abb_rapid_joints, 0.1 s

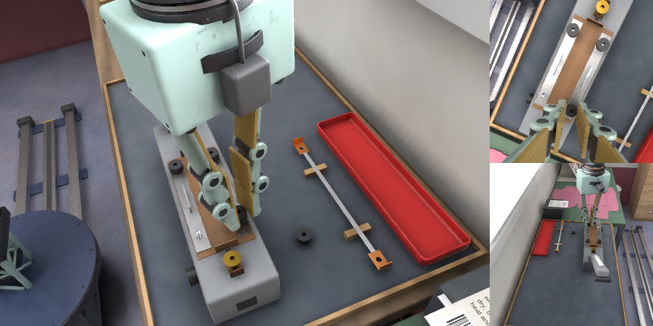R joints 41 44 104 0 31 -149, 609 -507 893, 0 0 -100, 95 30 0, 17. Torso joints 150. Camera 562 -781 1245, 16 67 -72, 94 -34 -11
MoveAbsJ [41.1,44.5,104.3,-0.3,31.2,-148.5], vmax, fine, tool0;
g_MoveTo 17.5;
Set_torso [149.9];

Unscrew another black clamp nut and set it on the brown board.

MoveAbsJ [41.0,43.7,104.1,-0.3,32.2,-145.5], vmax, fine, tool0;
g_MoveTo 0.0;
